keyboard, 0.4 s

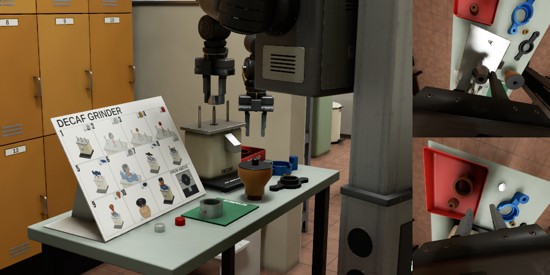R 160 396 1916, -1 100 1, 100 1 -8, 38. L 25 264 1756, 0 100 0, 83 0 -55, 38. Base. Camera 510, 0 21 98, 100 0 0

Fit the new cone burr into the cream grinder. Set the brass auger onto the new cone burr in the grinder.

R> d47 r27 s60 q22 L> x6
